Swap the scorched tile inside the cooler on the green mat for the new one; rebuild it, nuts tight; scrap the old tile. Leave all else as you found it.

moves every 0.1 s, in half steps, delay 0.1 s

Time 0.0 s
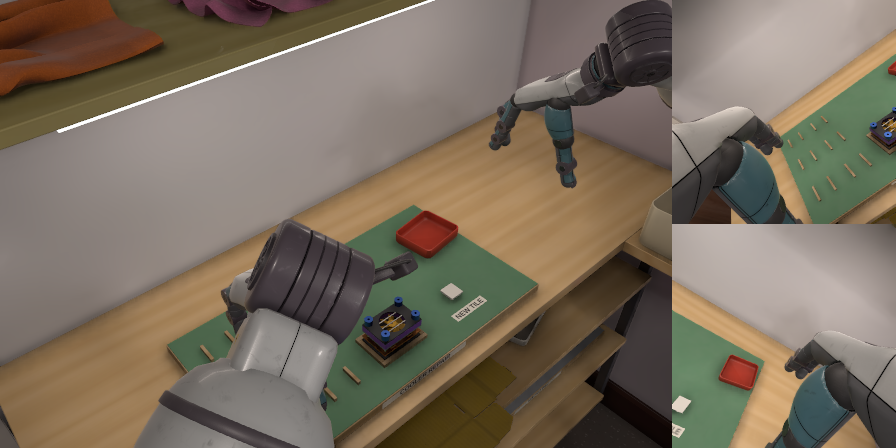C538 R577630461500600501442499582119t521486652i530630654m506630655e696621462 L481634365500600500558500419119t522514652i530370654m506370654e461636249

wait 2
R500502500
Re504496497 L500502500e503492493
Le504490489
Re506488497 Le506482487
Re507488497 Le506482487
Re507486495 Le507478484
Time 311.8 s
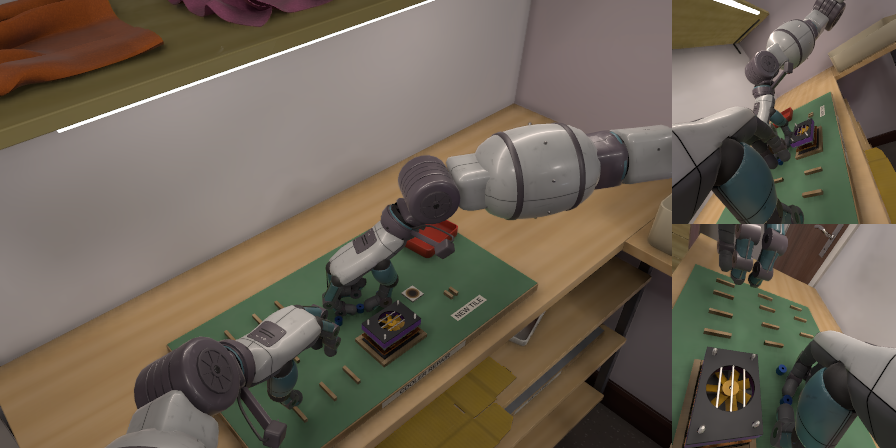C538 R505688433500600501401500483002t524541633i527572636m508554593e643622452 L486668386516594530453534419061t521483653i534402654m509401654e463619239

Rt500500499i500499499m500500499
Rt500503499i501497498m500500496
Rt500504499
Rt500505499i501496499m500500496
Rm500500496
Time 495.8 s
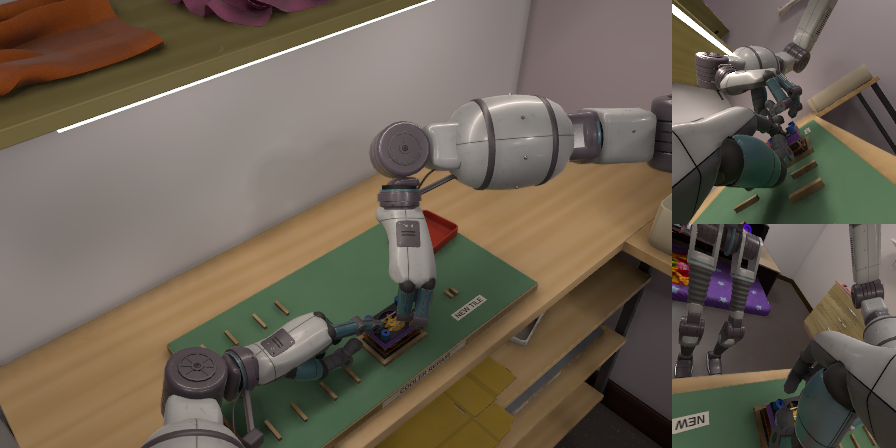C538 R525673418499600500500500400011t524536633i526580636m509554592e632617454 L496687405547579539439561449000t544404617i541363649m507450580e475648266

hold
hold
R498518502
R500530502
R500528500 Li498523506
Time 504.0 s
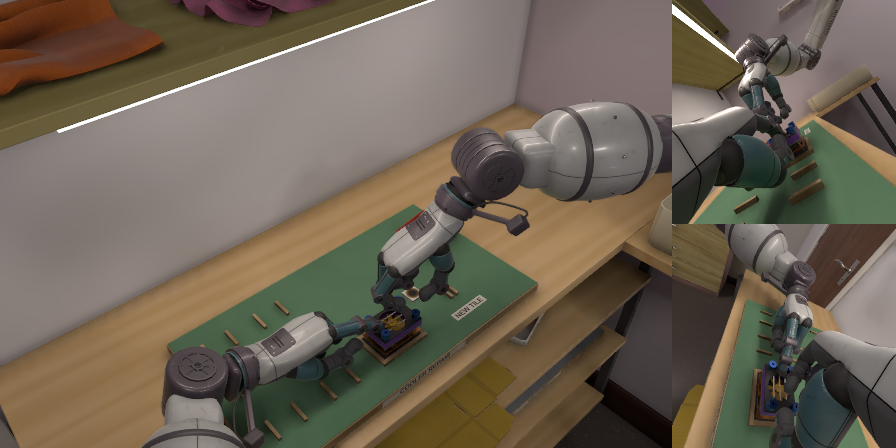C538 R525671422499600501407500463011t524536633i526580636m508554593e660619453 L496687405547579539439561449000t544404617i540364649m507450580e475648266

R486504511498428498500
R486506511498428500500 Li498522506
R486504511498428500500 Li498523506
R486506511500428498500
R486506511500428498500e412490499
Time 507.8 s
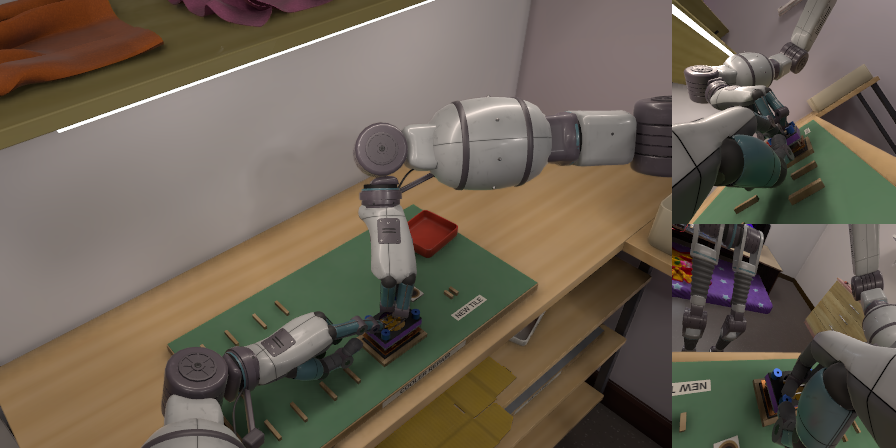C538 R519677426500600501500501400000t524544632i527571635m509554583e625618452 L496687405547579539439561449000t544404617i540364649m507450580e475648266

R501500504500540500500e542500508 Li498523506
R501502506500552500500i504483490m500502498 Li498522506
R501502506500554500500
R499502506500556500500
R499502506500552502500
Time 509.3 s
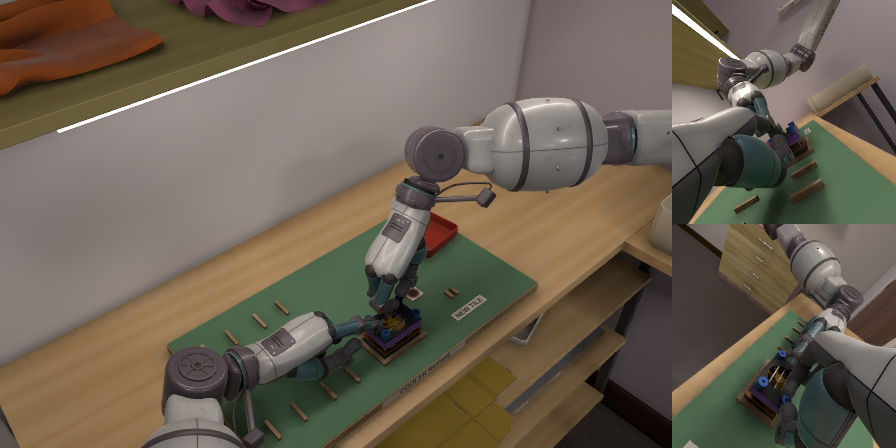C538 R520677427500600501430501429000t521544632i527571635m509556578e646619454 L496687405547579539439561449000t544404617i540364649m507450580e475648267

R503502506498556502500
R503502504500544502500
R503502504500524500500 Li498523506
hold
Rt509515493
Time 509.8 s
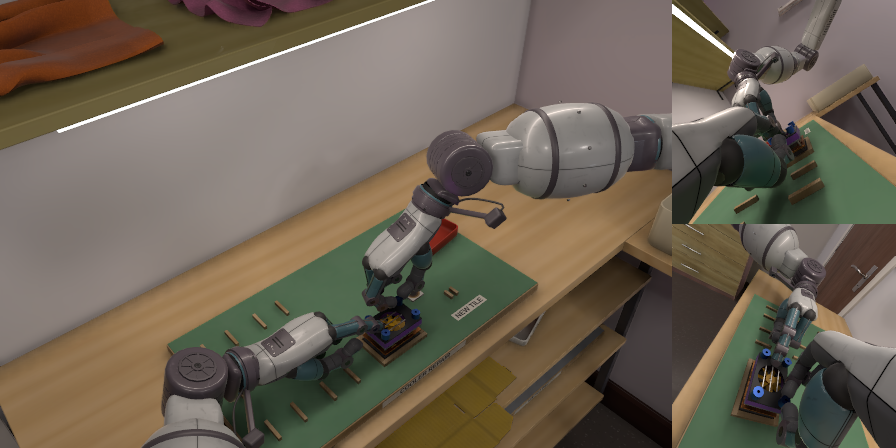C538 R520677427500600501410500456000t520544632i527570635m509556578e654619454 L496687405547579539439561449000t544404617i540363649m507450580e475648266

hold
R503502504500506502500
R505502503500522500500
R505502503500542500500e522500500 Li498524507
R505502503500552500500
R507502503500556500500t510516492i503484491
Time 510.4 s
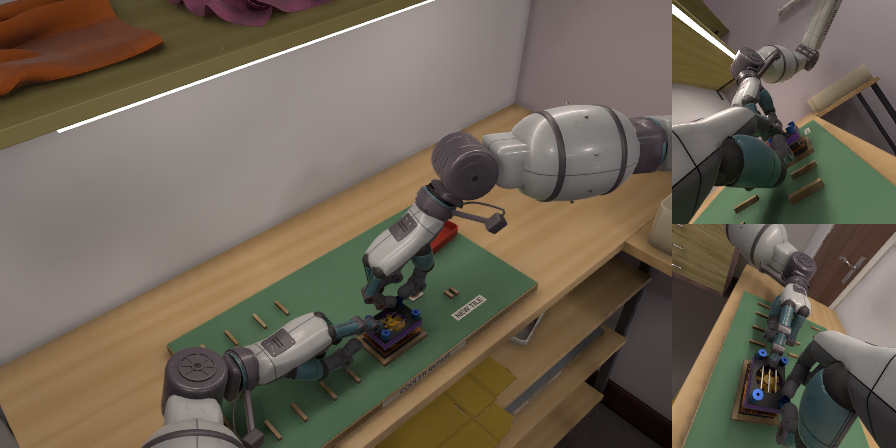C538 R520677427500600501405500469000t520544632i527570635m509556578e656620453 L496687405547579539439561449000t544404617i540363649m507450580e475648266

R506502501500556500500
R506502499500552500500
R503502495500534502500i500483489 Li497524506
hold
hold
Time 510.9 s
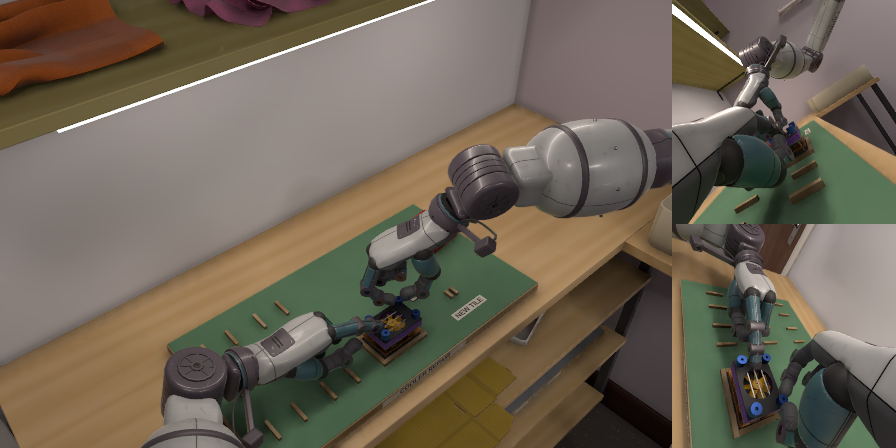C538 R521677428500600500401500510000t520545632i531570636m509556578e659624451 L496687405547579539439561449000t544404617i541364650m507450580e475648266

R501502496
R501502496500500500500
Rt506508496i500491495
Rt499500500i500499500
Rt500499500i500501500 Li497523505
hold
Rt501498500i500501500
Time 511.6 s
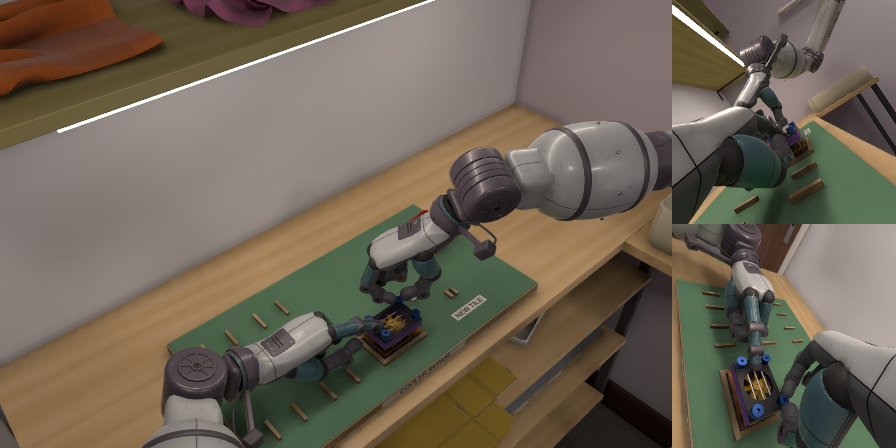C538 R521677428499600501401499512000t519545632i529571636m509556578e659625451 L496687405547579539439561449000t544404617i540364650m507450580e475648266

Rt501498500
Rt501494500i500504499m500500501
Rt503492501i499509499m500499506
Rt503494501i498509499m500500507 Li498523506
Rt503497501i498505500m500500507
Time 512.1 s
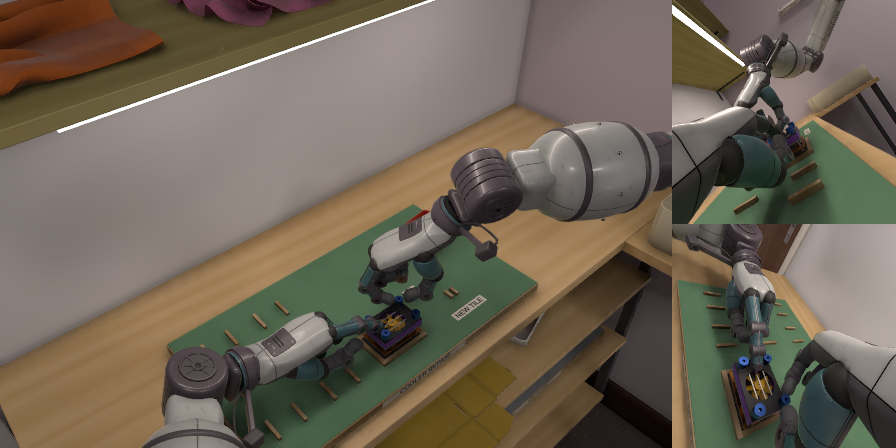C538 R521677427499600501401499512006t521539633i529576635m509556580e659625451 L497687405547579539439561449000t544404617i539364649m507450580e475648266

Ri498500500m500500507 Li499523506
Rm500499506
Rt501500500m500499506
Li498523506
hold
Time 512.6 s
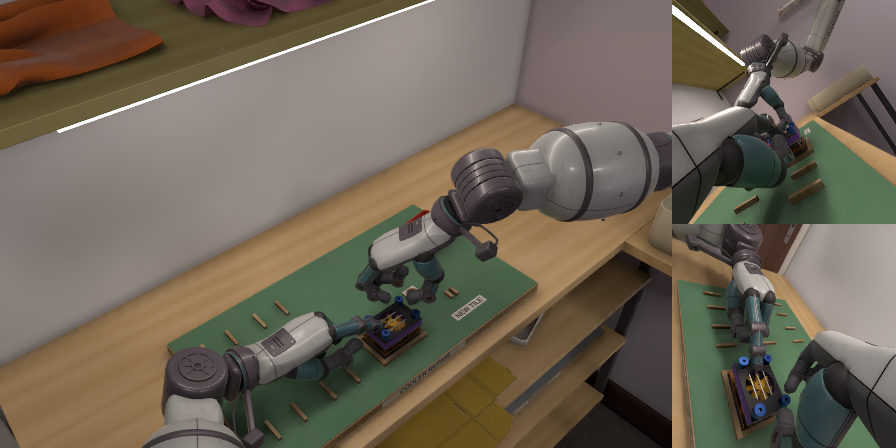C538 R521677427499600501401499512011t524536633i526580635m509554591e659625451 L496687405547579539439561449000t544404617i540364649m507450580e475648266

hold
R500482502 L502492498
R505464503500498500500 L501460496
R518458509496480513500 L500428488492500514500e463448479
R533470512492460524500 L500410478492500514500i499516503e458436474
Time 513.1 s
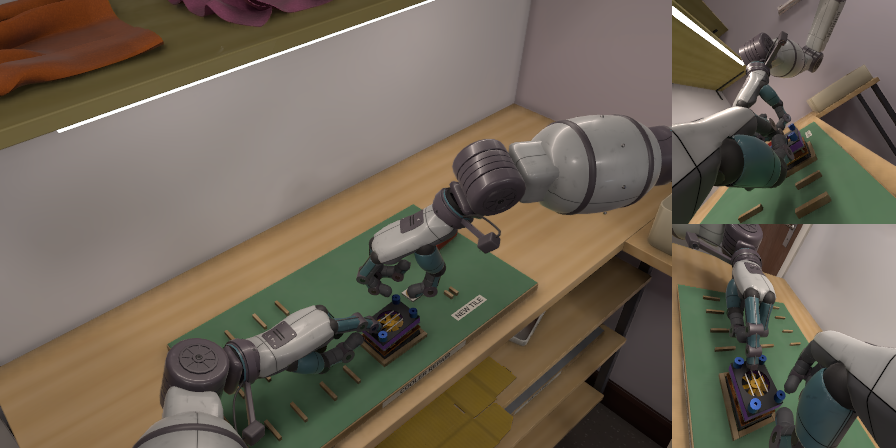C538 R522672428499600501401499510010t524536633i526580635m509554593e660623451 L497682405545581537438559448000t544404617i538381654m507450580e474647265

R544478516490452531500 L503408473492502514500i501493499
R542482516490454531500 L508422476494502509500i501485497
R538490519489458529500 L505444483495500505500i501484496
R534490520489458529500 L500470492496500503500i501488496
R532492518489460527500e539522478 Li501490497
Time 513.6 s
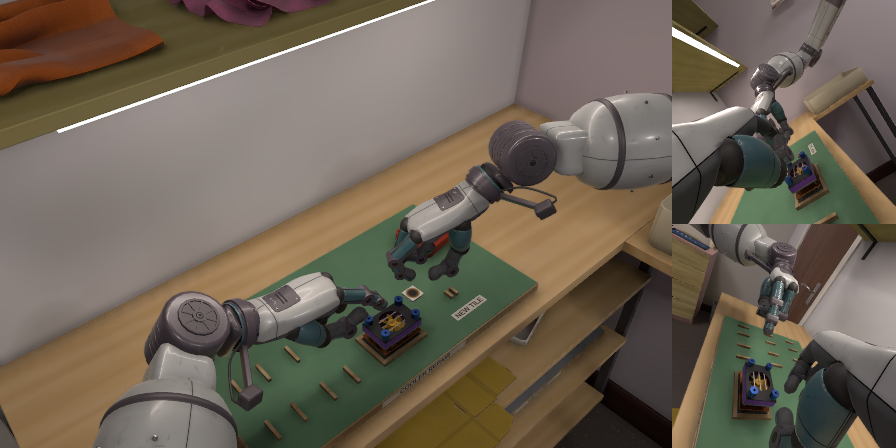C538 R530667431477597489407475473010t524536633i526580635m509554593e678615451 L497663399538587533433550445000t544404618i539372652m507450580e466634259

R534490518489458527500e527550470 L500502500
R538490517489454529500
R536490517490454531500
R523492512492470522500
hold
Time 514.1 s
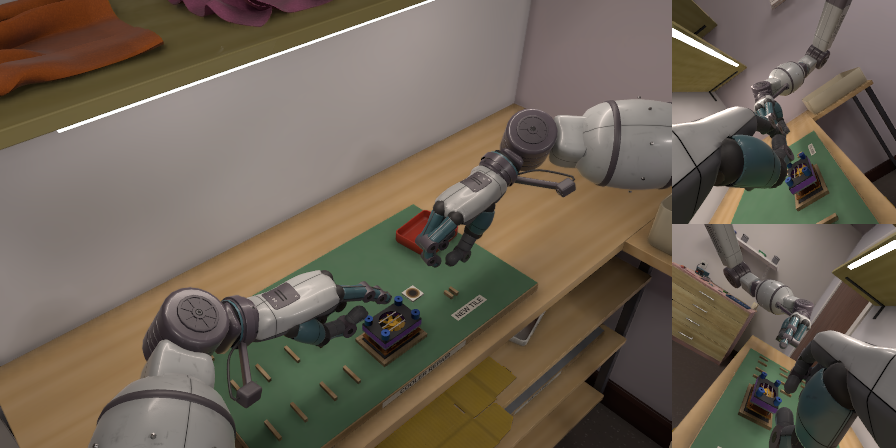C538 R538663434462588471431452445010t524536633i526580635m509554593e684624445 L497663399537587532433550445000t544404618i540364650m507450580e465633259

R500502500498496500500 L500502500
hold
hold
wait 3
R500500498
hold
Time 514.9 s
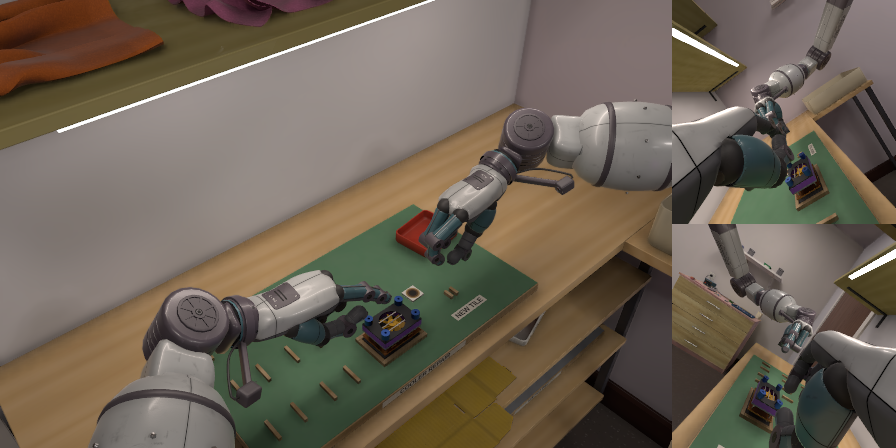C538 R539663434461587469434450444010t524536633i526580635m509554593e683626445 L497663399538587532433550445000t544404618i540364650m507450580e465633259

hold
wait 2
Lt500509511i497501501m500500501
Lt495541532i490503502m501499504
Lt488575538i487505503m501499507
Lt483587525i485506502m501497510
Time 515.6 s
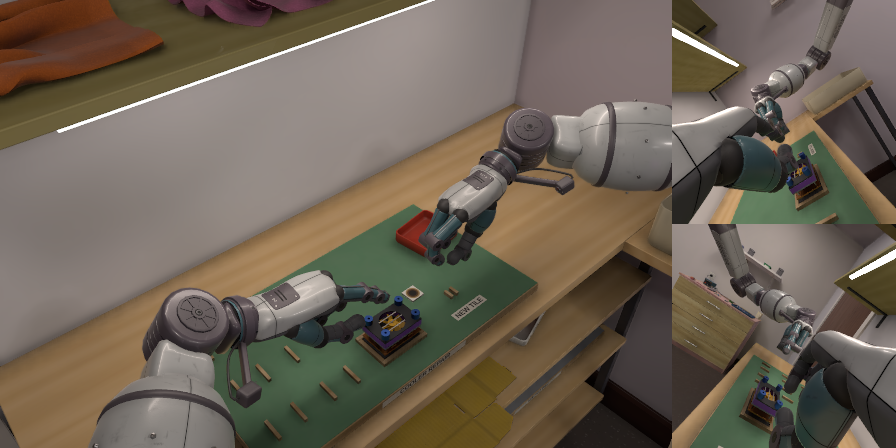C538 R539663434461587469434450444010t524536633i526580635m509554593e683626445 L497663399538587532433550445000t542425639i534365651m508449582e465633259

Lt482573505i491505501m500497509
Lt487544495i495503500
hold
Lm500499501
L500500502498498500500t499495501i499508502
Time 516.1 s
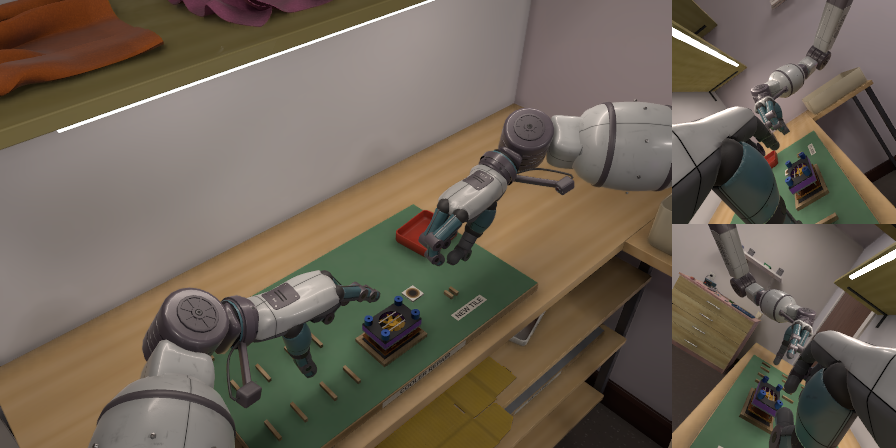C538 R539663434461587469434450444010t524536633i526580635m509554593e683626445 L497663399538587532433550445083t522512652i522371652m508446593e465633259

L511502512489480504500t500490501i500512502
L521504526476460513500t500487501i500514502
R502500500 L529504535471450516500t500488500i500512500
L527500535472452516500t500489500i500511500
L527502535474452515500t500489500i500511498
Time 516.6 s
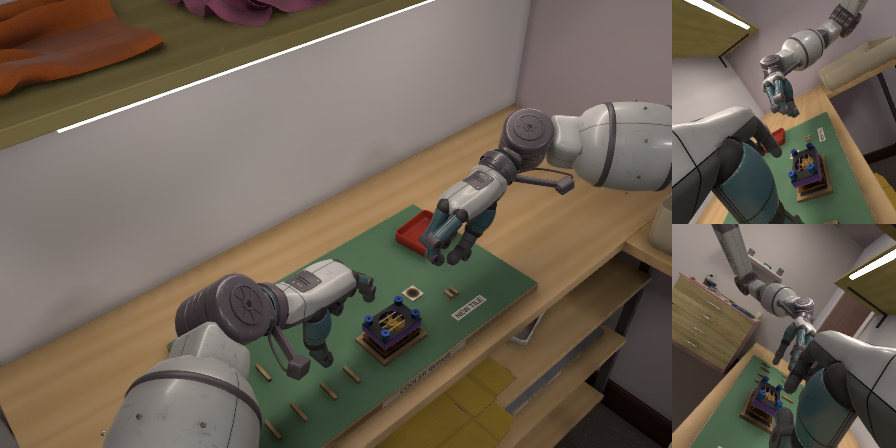C538 R539663434461587469434450444010t524536633i526580635m509554593e683626445 L500664404523594525447534423061t522498653i522388654m508446593e462628260

L525502536472452516500t500490498i500511492e497504549
L528504537472452516500t500490492i501511487e513532567
L526506540471448516500t502488484i502509483e519542588
L526506542469446518500t503490482i503509488
L518500531478460514500t502493488i502509494
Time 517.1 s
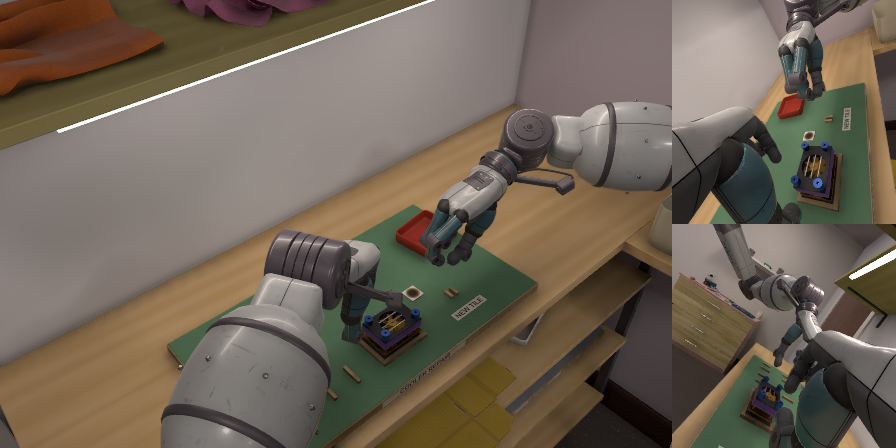C538 R539663434462587469434450444010t524536633i526580635m509554593e683626445 L506666412505600507482508402033t523480642i524406638m508446593e462630274

L509498515t500493495i501510499
Lt500492499i501505500
Lt500491499i501505500
Li500504500
Lt500498500i500504500
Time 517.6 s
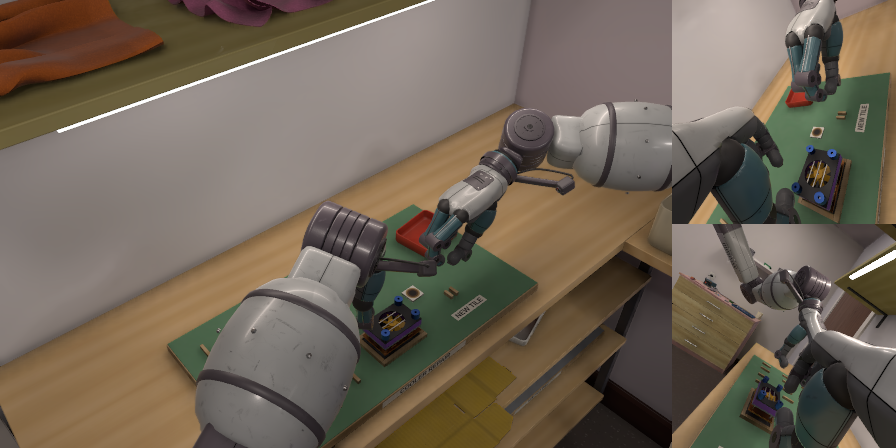C538 R539663434462587469434450444010t524536633i526580635m509554593e684626445 L507665414500600500494500400017t524468634i526417635m508446593e463632284

hold
L500500502t500499500
L500500502t500497500
Lt500501499i500501499
Lt500498498i501504498m500500498
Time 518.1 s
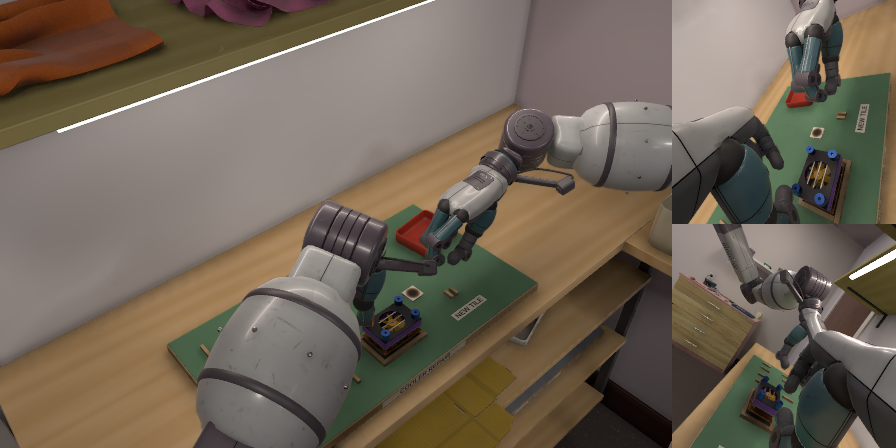C538 R539663434461587469434450444010t524536633i526580635m509554593e684626445 L507665415499600500494500400012t524465634i526420635m508446593e463632284

Lt500498500i500501500m501500500
Lt500498500i500502500m500500499
Rt503502501i500503502m500500501 Lt500495499i500504499m500500497
Rt527514503i499523510m499502518 Lt501491497i502508497m500501496
Rt551535495i500555509m497531552 Li501506497m500500496
Rt556556479i506580492m497593556 Lt501494498m500500496
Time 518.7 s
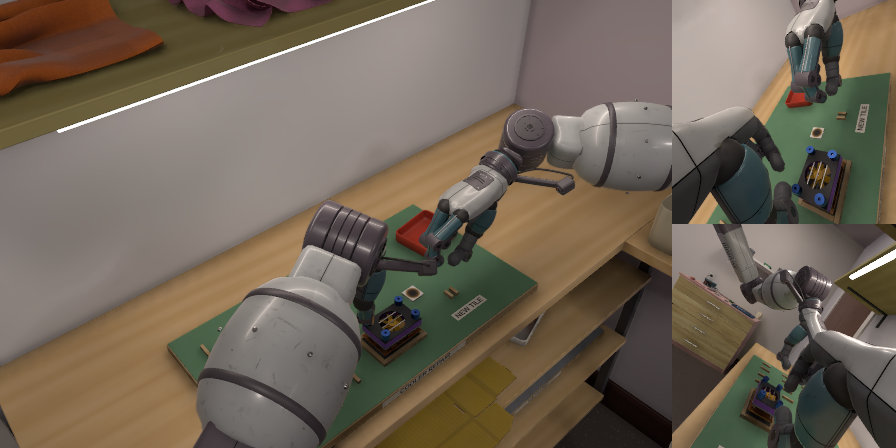C538 R539663434462587469434450444010t531539635i525586639m509554597e684626445 L507666415499600500494500400004t524460632i527426634m509446590e463632284

Rt534567462i509572475m499630514 Lm500500496
Rt503561458i511542475m501605481 Lm500500496
Rt487539473i508516486m501551471 Lm500500496
Rt488518487i504500500m500506494 Lm500500496
Rt495501502i502490511m500478515 Lm500500496
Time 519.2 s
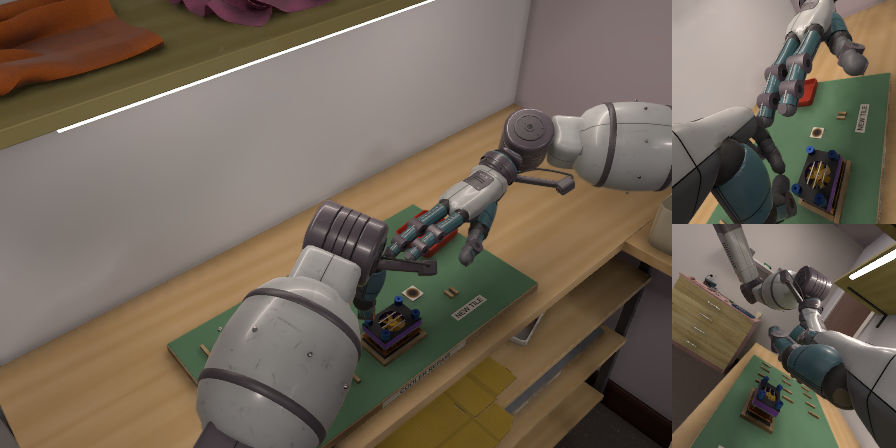C538 R539663434462587469434450444038t581622593i536675622m506686630e684626445 L507666415499600500494500400000t526454630i528429632m509446584e463632284

Rt494488515i503481517m500409523 Lm500499497
Rt484478522i503470522m501372479 Lm500499498
Rt472474520i503477515m501394436 Lm500499499
Rt475483513i501485509m501450434 Lm500499499
Rt484490505i500489505
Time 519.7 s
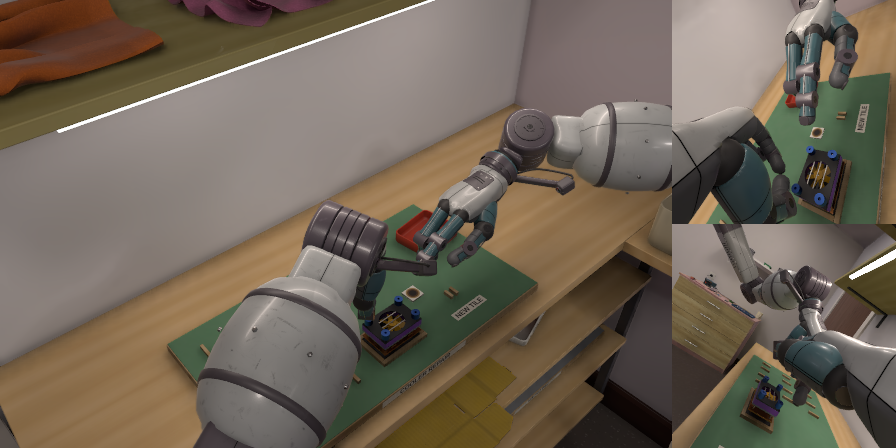C538 R539663434462587469434450444000t560607613i540647644m507557619e684626445 L507666415499600500494500400000t526454630i528429632m509445579e463632284

Rt495496501m500499491
Rt499497501m500501493
R498508500t500498500 L500508500t499507504i499494504m500502514
R490532502496500503500 L498534500t498509504i498491504
R482560503495500505500 L498552500t499508503
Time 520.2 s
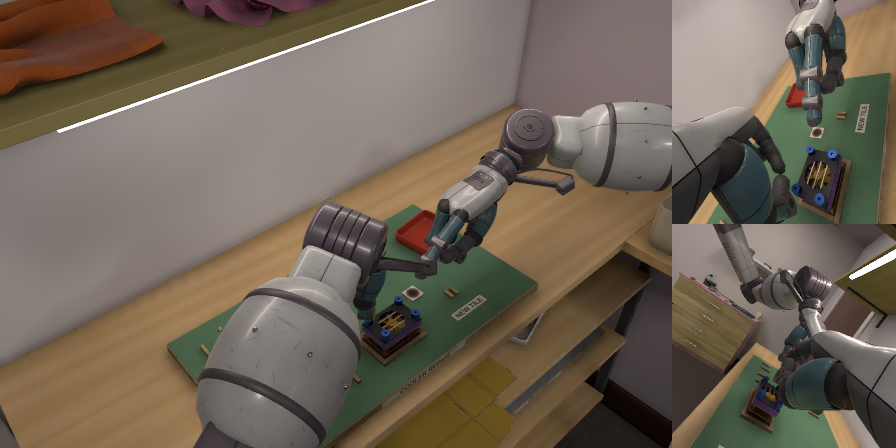C538 R539663434461587469434450444000t545596618i540636649m507550581e683626444 L507666415499600500494500400000t525455630i527428632m509445581e464633284

R476582505493500507500e473548479 L498542500
R474582505493502507500e471548479 Li500499500
R482574503495502507500e475542478
R488562502e480536481
R494540501500500502500e488520488
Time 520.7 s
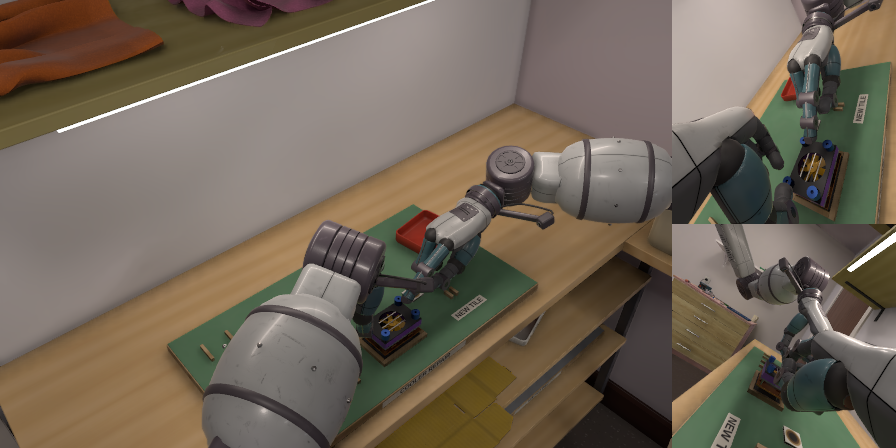C538 R533681435457583464436444447000t545596617i540636649m508550580e677637440 L507673415500600500494500400010t524463633i526420636m509446592e465635283

R498532500e493512493
R500526498
R502526500
Ri499496502
Ri499495502
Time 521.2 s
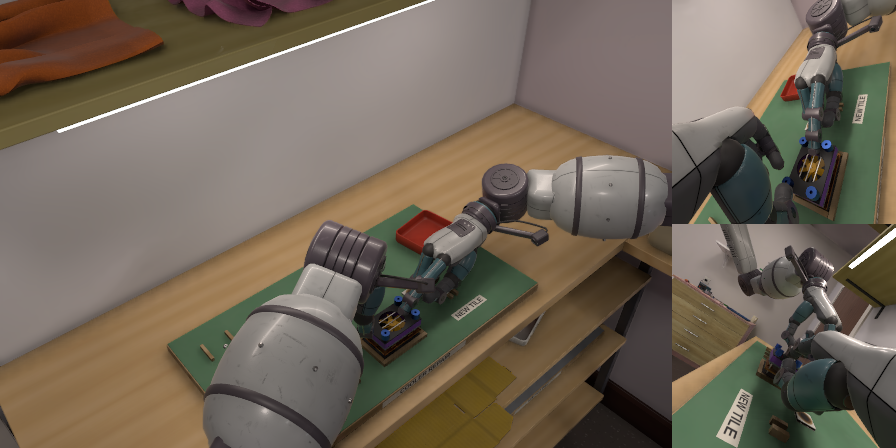C538 R533688435455581463438442448000t545596617i541642647m508550580e675641437 L507673415499600500494500400010t524463633i526420636m509446592e465635283

R497512496i500493503
R497510496i500492504
Ri500491504
Ri500489505
Ri500487505
Ri500486506 L496498499
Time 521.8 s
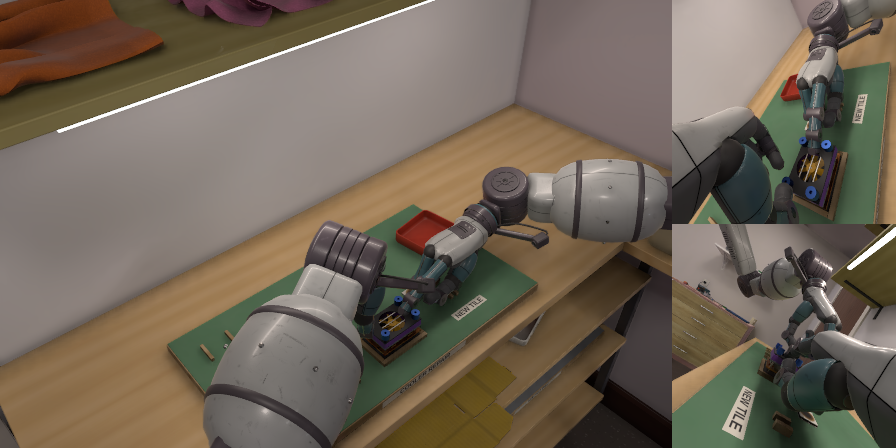C538 R533689435454581462438441449000t545596617i540644646m508550580e675642437 L507673415499600500494500400010t524463633i526420636m509446592e465635283

Ri500485506
Ri499484506
Ri499483507
Ri499482507
Ri499481507
Ri499479507 L498512500
Ri499479507 L498528500
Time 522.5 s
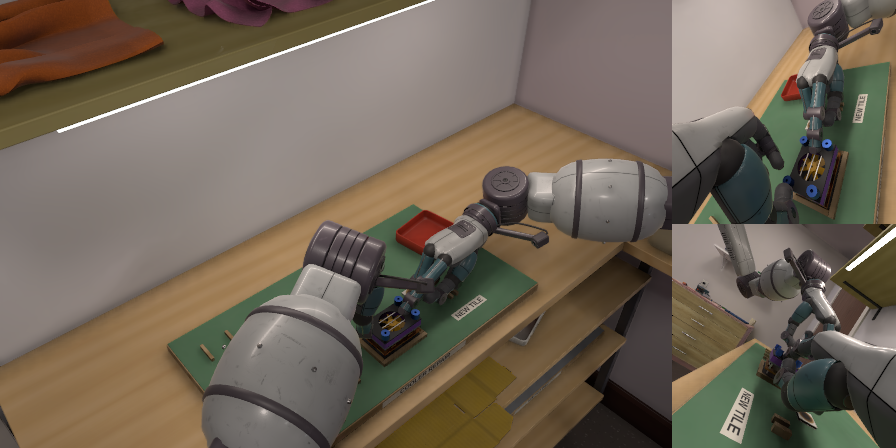C538 R533688435454580462438440449000t545596617i541641648m508550580e675642437 L507673415499600500494500400010t524463633i526420636m509446592e465635283

Ri498478506 L498528498
Ri498478506 L498514500
Ri498478506
Ri498478506
hold
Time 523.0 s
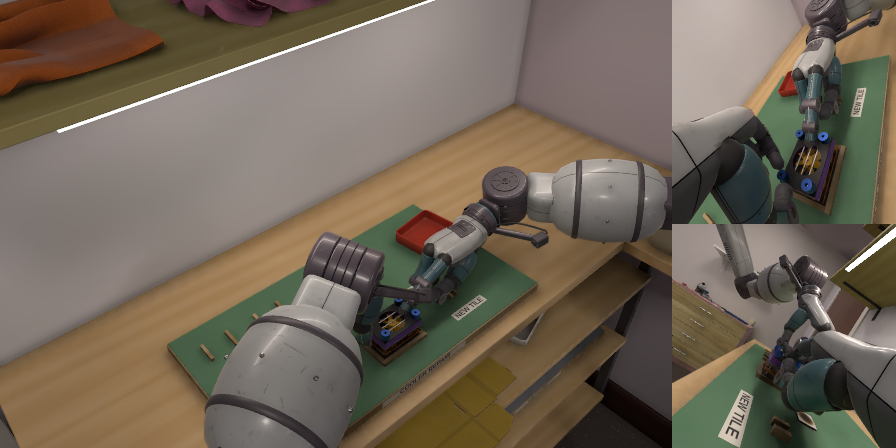C538 R533687435454580462438440449000t545596617i540638649m508550580e675642437 L507677414499600500494500400010t524463633i526420636m509446592e466636282

R500518500i498477506
hold
L498502502
Ri498476507 L499502504
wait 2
Ri498475507
hold
Ri498474507 Lt500497500i500503500
Lt500494500i501505500
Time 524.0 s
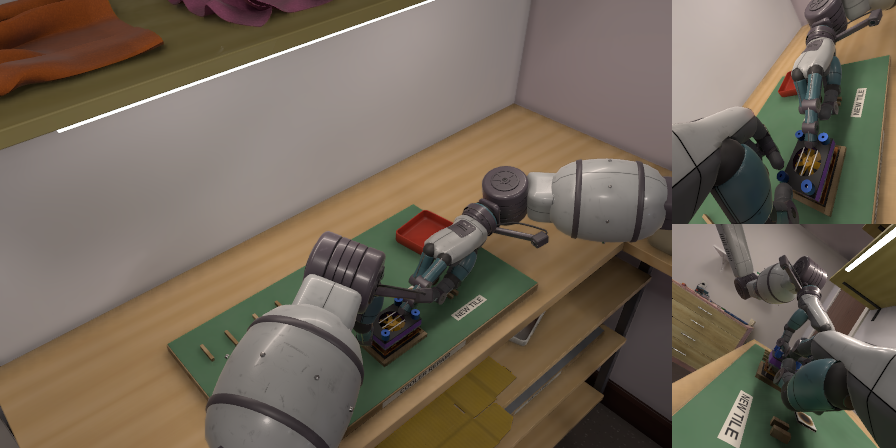C538 R533687435454580461438440449000t545596617i540638649m508550580e675642437 L507677415499600500494500400010t524463633i526420636m509446592e466637282

Lt500495500i501505500
Li501505500
Ri497474506 Lt500498500i501505500
Ri497473506 Li500505500
Lt500501499i500502499
Lt501494496i501507495m500500498
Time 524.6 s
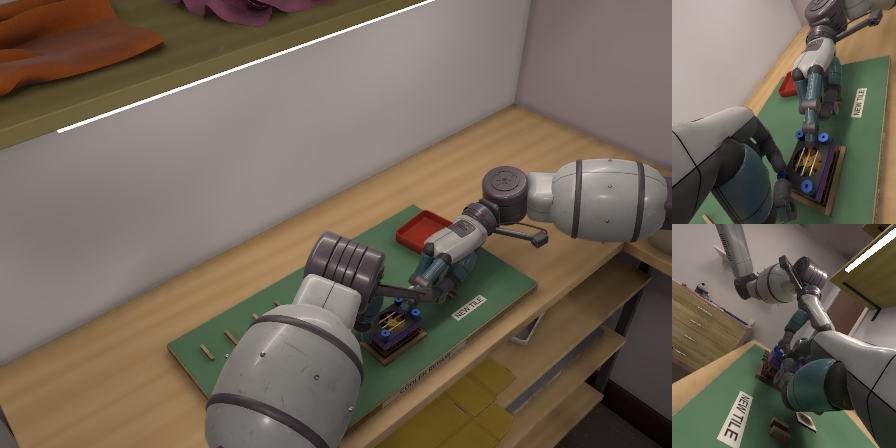C538 R532687435454580461438440449000t545596617i540637649m508550580e675642437 L507677415499600501494500400001t524458634i527427636m509446592e466637282

Lt502488493i503513492m500501496
Lt502484492i503516490
Lt502486493m500500496
Lt502485493i503516491m500500496
Ri497473506 Lt502487494i503515492m500500496
Lt502485493i503516491m500500496
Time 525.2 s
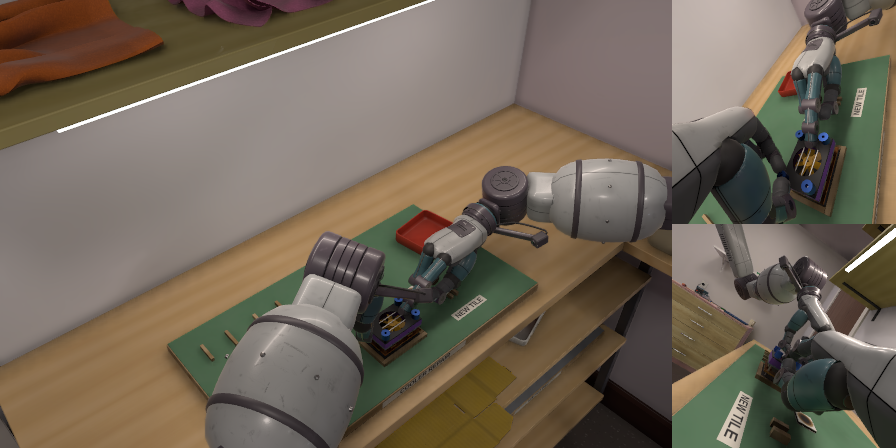C538 R532687435454580461439440449000t545596617i540636649m508550580e675642437 L507677415499600500494500400000t524456632i527428635m509446587e466637282

Lt502487494i503515492m500500496
Lt502485493i503517491m500500496
L498500502500514500500t502487494i503515492m500500497
L500502502500534500500t502486493i502517490m500499497
L501502504500550500500t502485493
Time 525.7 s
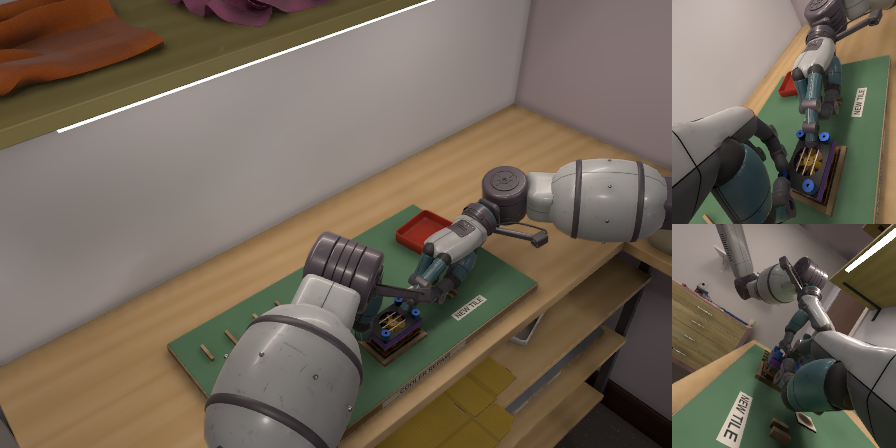C538 R532687435454580461439440449000t545596617i540636649m508550580e675642437 L506677415499600501491500400000t524456632i532429636m509446581e466636282

L497502505500554500500m500498499
Ri498473507 L497502505500556500500
L499502504498554500500
L499500504498540498500
L498500502500520498500
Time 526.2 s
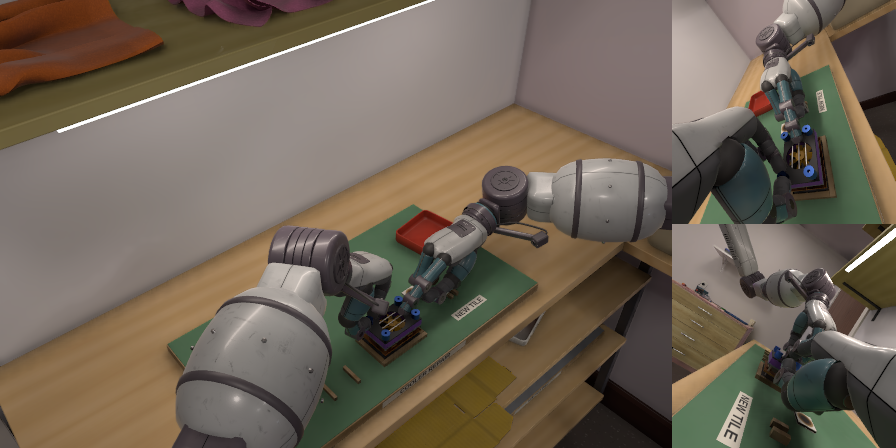C538 R532687435454580461438440449000t545596617i540637650m508550580e675642437 L507677415499600501449500414000t526456632i527428636m509444579e462630286

hold
Ri497472506
hold
L498502502498506500500
Ri497473506 L498502502498526500500
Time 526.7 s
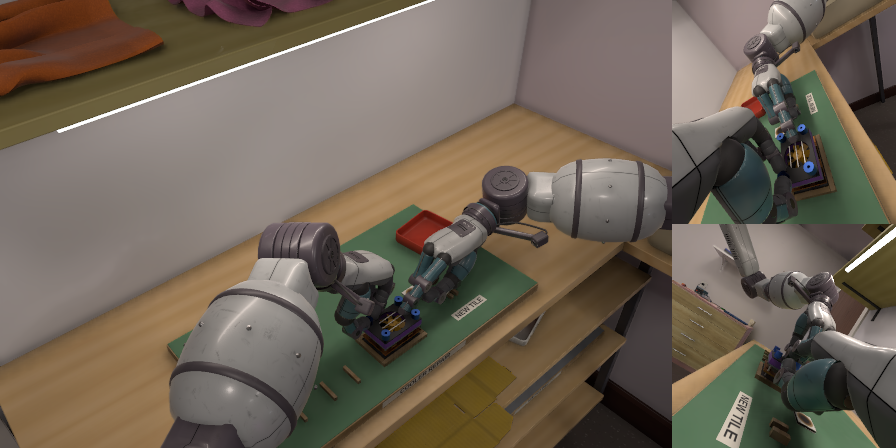C538 R532687435454580461438440449000t545596617i541636650m508550580e675642437 L507677415499600501442500419000t526455632i527428636m509444579e462629287

L499502504500544500500
L501502504500554500500
Ri497473506 L501502504500554500500e501488547
L501502504498554500500
L501502504498548498500
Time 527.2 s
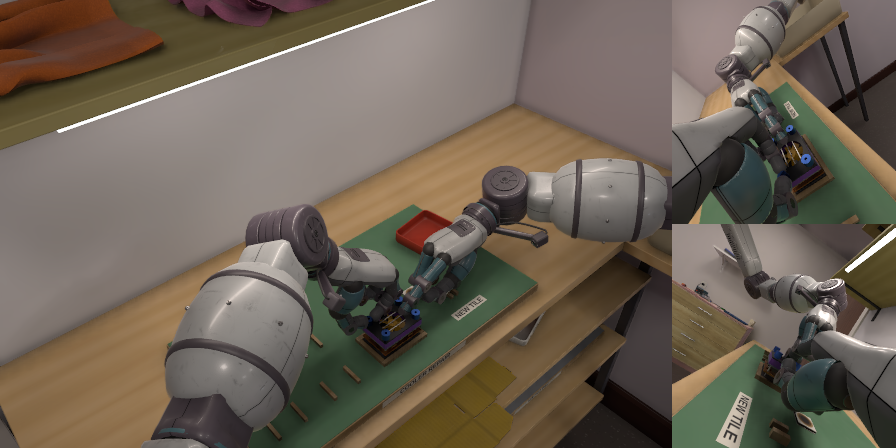C538 R532687435454580461438440449000t545596617i540636650m508550580e675642437 L507677416499600501418500443000t527455632i527428636m509444579e462628295

L500502502498530498500
hold
L498502502500502500500
Lt499486493i504517489m500500499
hold
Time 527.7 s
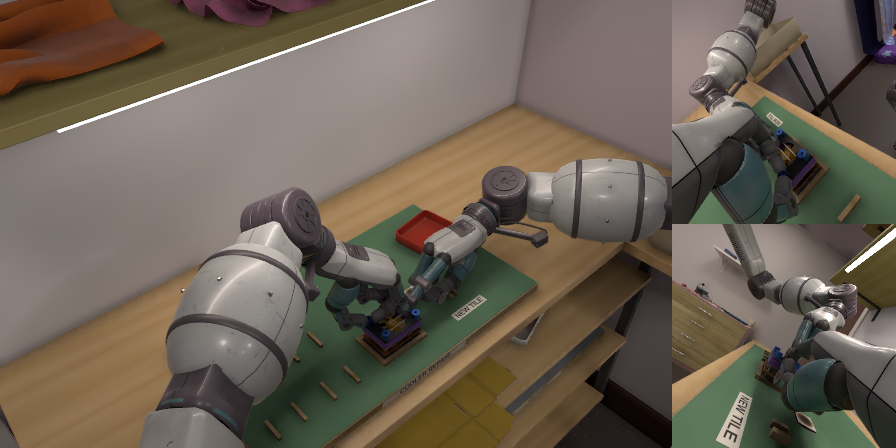C538 R532687435454580461439440449000t545596617i540636650m508550580e675642437 L508677416500600501407500463000t527455632i527428636m509444579e463627301

Ri497474506
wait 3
L498504502
hold
hold
L498504502500522500500t498487493
L500504502500542500500
L500504502498554500500
L501502504498554500500
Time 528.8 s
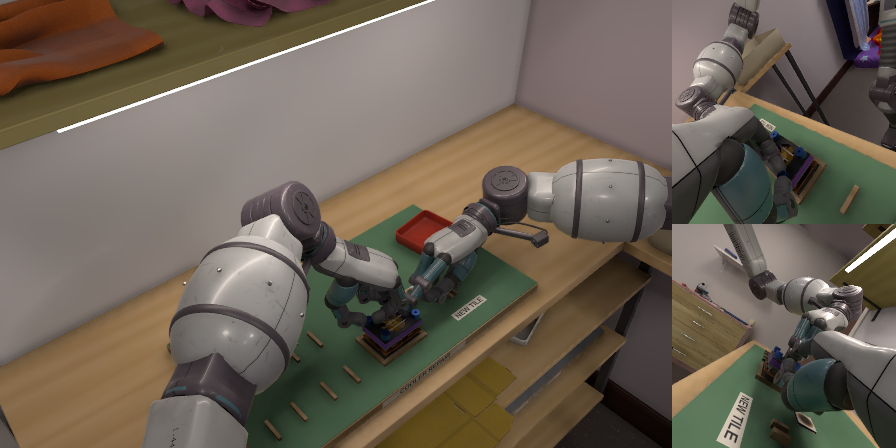C538 R532687435454580461439440449000t545596617i540636650m508550580e675642437 L508677416500600501402500480000t526456632i527428636m509444578e464627304

L500502502498556500500e511484559
L500502502498552500500
L498502502498534500500
Ri498474505
hold
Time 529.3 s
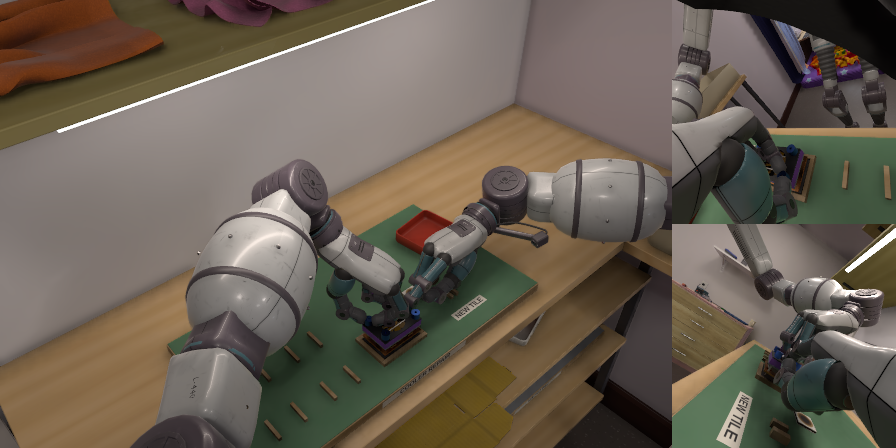C538 R532687435454580461439440449000t545596617i540636650m508550580e675642437 L508677416500600501402500518000t526456632i527428636m509444578e467624316

hold
Ri498474506 Lt499493497i502510495
Ri498473506 Lt500501500i500501500
Li500499500
Lt500501500
Lt500501500i500499499
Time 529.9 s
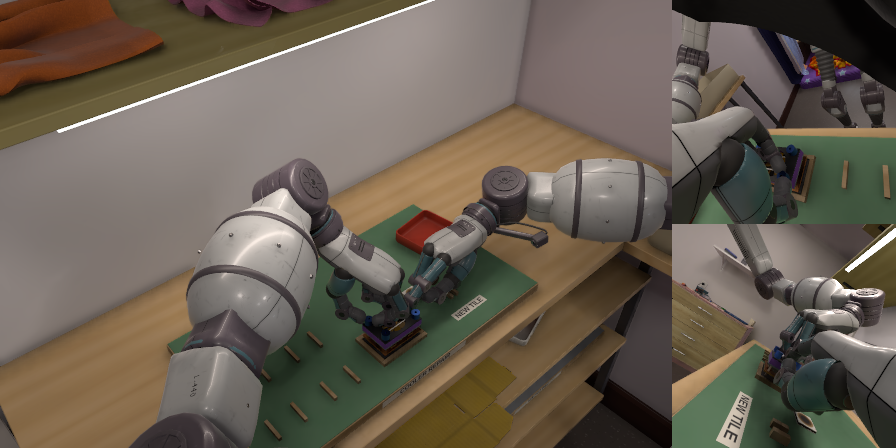C538 R532687435454580462438440449000t545596617i540636649m508550580e675642437 L508677416500600500402500518001t526457632i527427636m509444578e467624317

Lt500501500
Ri497473507 Lt500506500i500496499m500500501
Lt499507500i499493499m500501507
Lt498505501i499493500
Li499497500m500500507
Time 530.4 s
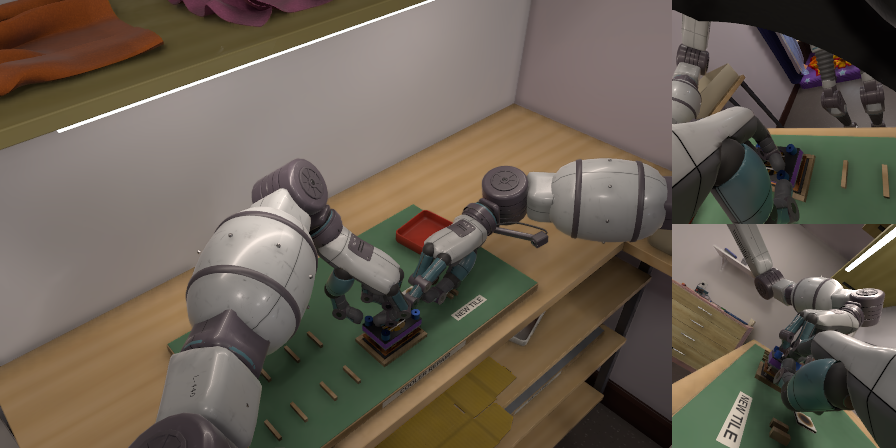C538 R532687435454580461438440449000t545596617i540636649m508550580e675642437 L508677416500600500402500518007t526461632i526422635m509445580e467624317

Lm500500507
Li500501500m500500507
Li500501500
Lm500500503
hold
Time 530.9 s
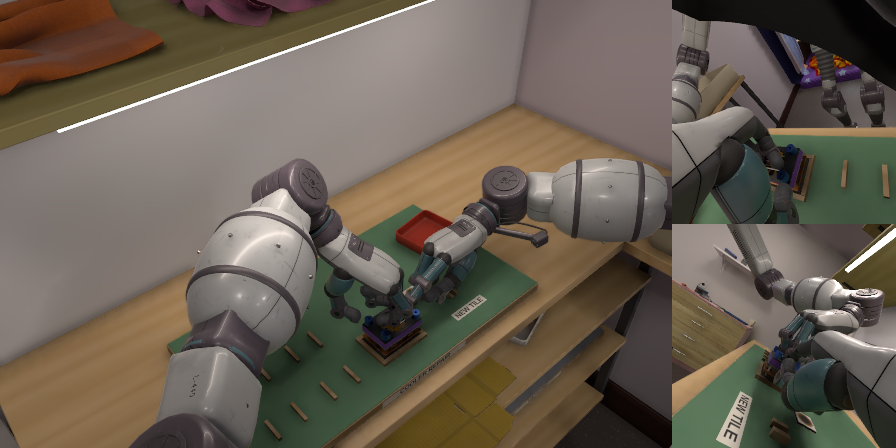C538 R532687435454580461438440449000t545596617i540636650m508550580e675642437 L508677416500600500402500518011t524464633i526420635m509445591e467624317

L500500502
L500484502
L498470502500496500500
L496472501500476500500
L498488500500454500500
L496500499500438500500e481508434
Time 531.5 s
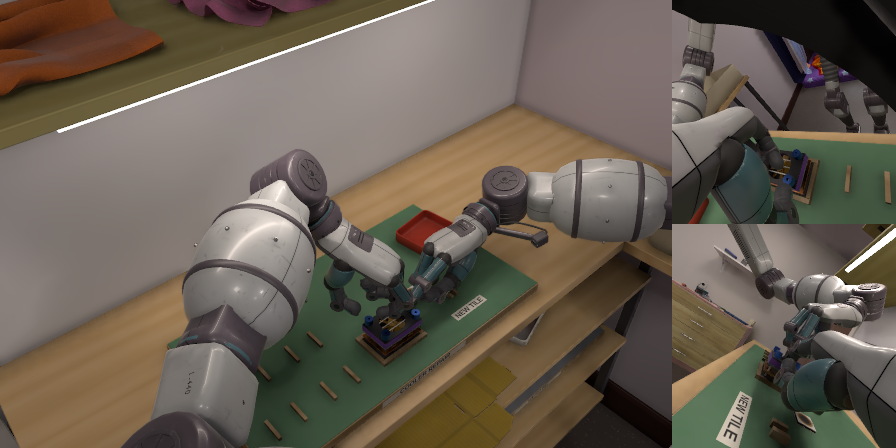C538 R532687435454580461439440449000t545596617i540636650m508550580e675642437 L508672416499600501401499512010t524463633i526420635m509445593e465623316

L496500499502430500500
Ri497472506 L496502499502428498500
L498504498502428498500
L496504501502428500500
Ri497473506 L496504501502428500500e490502437
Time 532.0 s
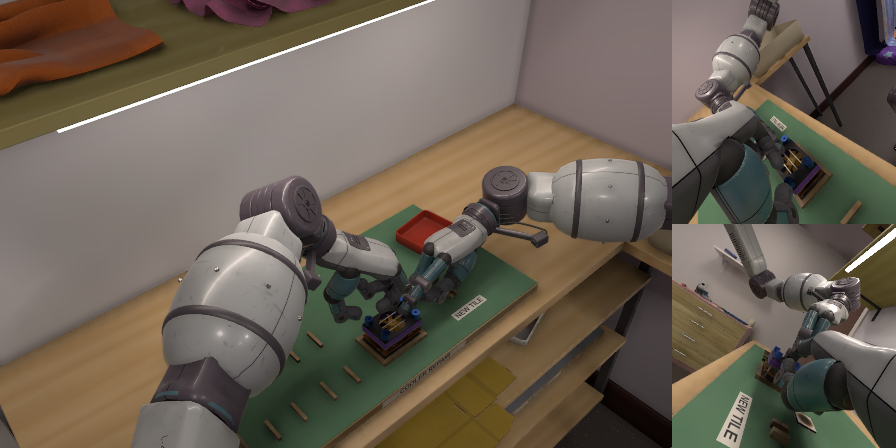C538 R532687435454580461439440449000t545596617i540636650m508550580e675642437 L508672415499600500410499456010t524463633i526420635m509445593e462625299

L496504501502430500500
L496506499502430500500
L498508498502428500500
L498506500502428500500
L498504500502428500500
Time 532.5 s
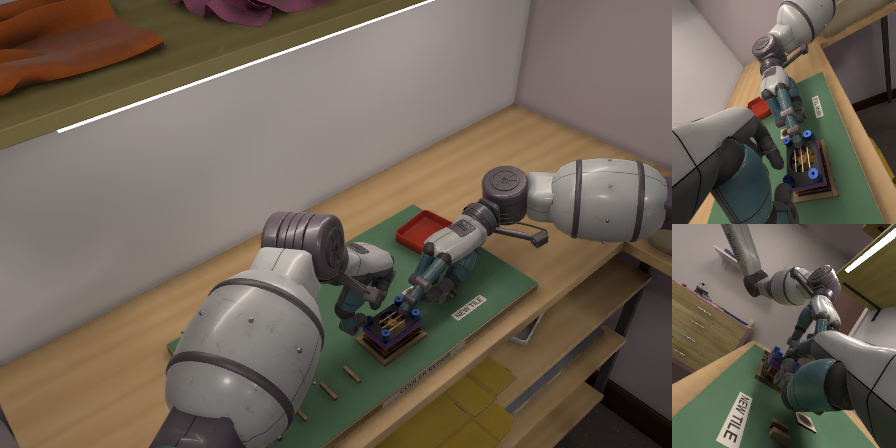C538 R532687435454580461439440449000t545596617i540636650m508550580e675642437 L507673415499600500452499412010t524463633i526420635m509445593e461627286

L498504500502434500500
L498504500502456500500
Ri497474506 L496504503500480502500
L496504503
hold
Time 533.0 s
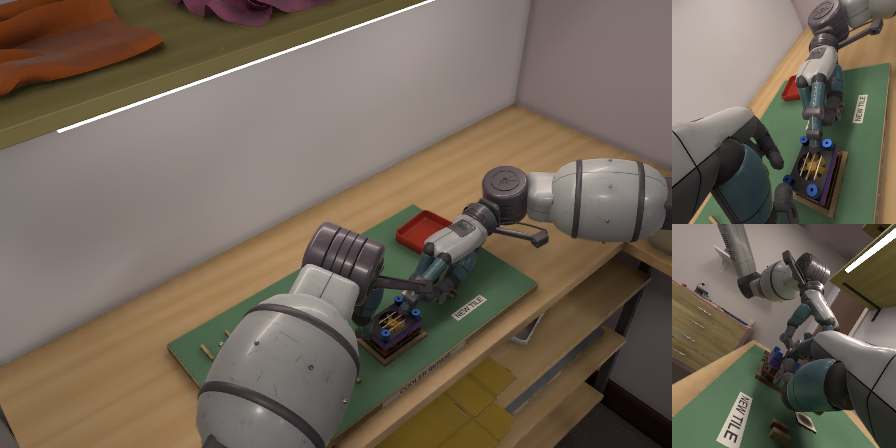C538 R532687435454580461439440449000t545596617i540636650m508550580e675642437 L507673415500600501494501400010t524463633i526420635m509445593e463632282

hold
L500518502
L500532502
L500530502
Ri498474506
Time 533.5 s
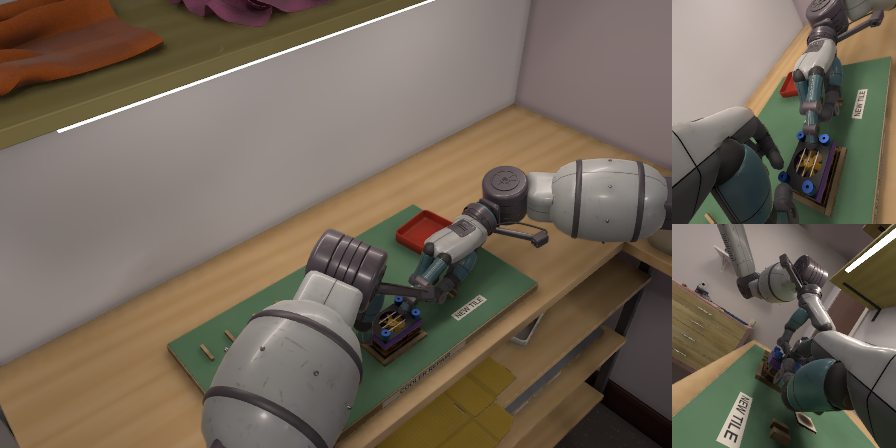C538 R532687435454580461439440449000t545596617i540636650m508550580e675642437 L507677415499600500495500400010t524463633i526420635m509445593e464634282

hold
L498502502
hold
Lt500497500i500503500
Lt500496500i501505500
Lt500496500
Lt500497500i501505500
Ri498475506 Lt500498500i500505500
